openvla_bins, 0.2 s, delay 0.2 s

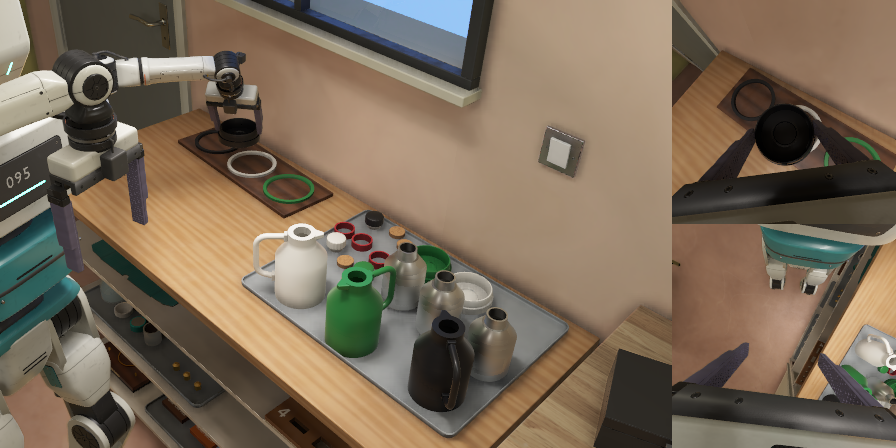R -342 21 1102, -5 81 58, 48 -49 73, 128. L -268 -268 2022, 0 45 89, 99 10 -5, 106. Base. Camera 1107, 5 -81 -58

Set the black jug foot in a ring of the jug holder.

128 128 128 128 128 128 255 107 122 156 127 122 123 195 128 128 128
